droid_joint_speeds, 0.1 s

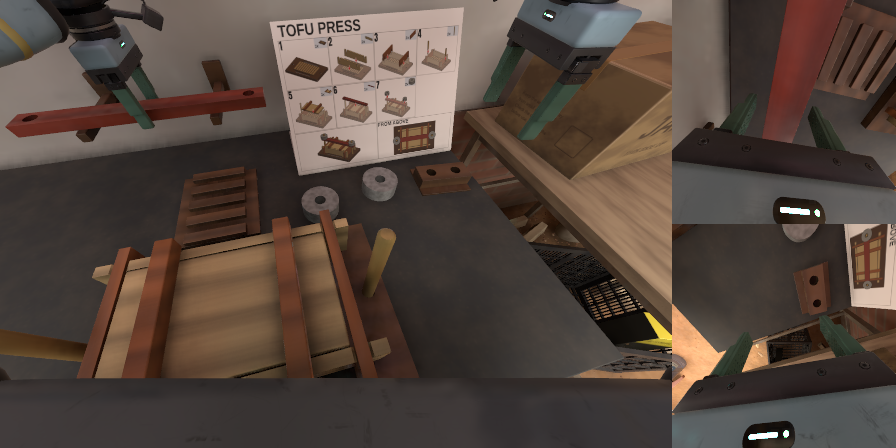R joints 145 42 -89 86 105 -106 -49, 562 -258 224, -1 0 -100, 100 8 -1, 95. L joints 136 33 -88 45 92 -102 -63, 675 369 160, -2 -1 -100, -97 -24 2, 73. Torso joints 267. Base. Head 0 55. Camera 228 0 407, 57 0 -82, 0 -100 0

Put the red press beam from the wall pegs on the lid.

[0.00, 0.00, 0.00, 0.00, 0.00, 0.00, 0.00, 0.14, -0.01, 0.02, 0.00, 0.04, 0.00, 0.01, 0.02, 0.34, 0.000, 0.000, 0.000, 0.00, 0.00, 0.00]
